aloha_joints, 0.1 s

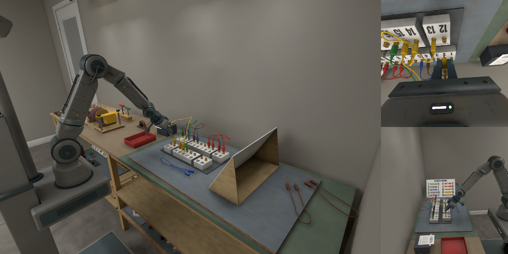R joints 10 23 5 119 28 1 -32, 621 -53 141, 60 -3 -80, 4 100 -1, 12. Torso joints 489. Base. Camera -138 -966 629, 67 65 -36, 68 -73 -4
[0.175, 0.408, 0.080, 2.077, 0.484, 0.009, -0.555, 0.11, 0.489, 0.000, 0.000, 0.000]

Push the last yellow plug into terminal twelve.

[0.235, 0.453, 0.156, 2.091, 0.475, -0.063, -0.559, 0.00, 0.489, 0.000, 0.000, 0.000]
